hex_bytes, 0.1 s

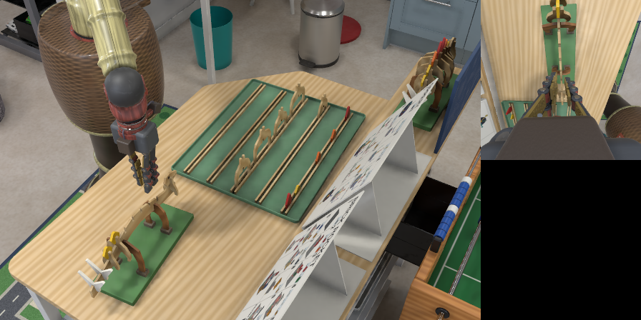R -260 956 898, 0 100 0, -90 0 43, 16. Base. Camera 1171, -2 71 71, 100 3 0

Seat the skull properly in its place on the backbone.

6FE7FC835800800800CD8800800800
